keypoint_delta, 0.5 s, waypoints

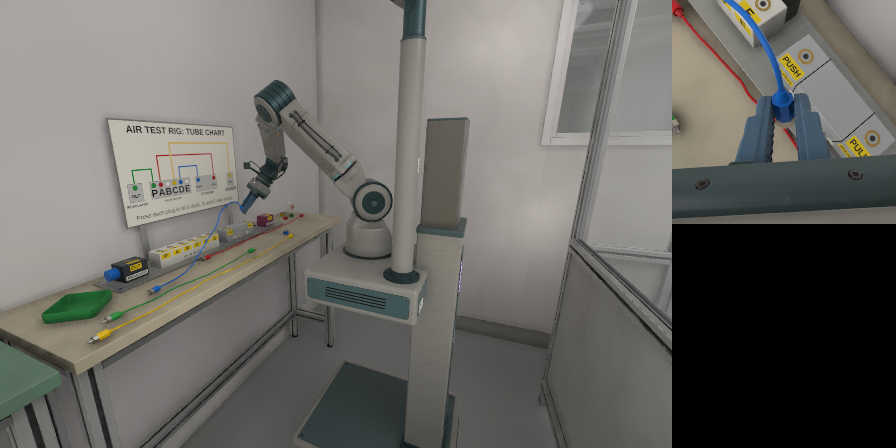R -361 237 1161, -58 79 -21, -52 -16 84, 15. Base. Camera 376, 0 25 97, 100 1 0

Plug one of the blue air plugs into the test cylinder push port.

R486524496437438498459446478 B500500500
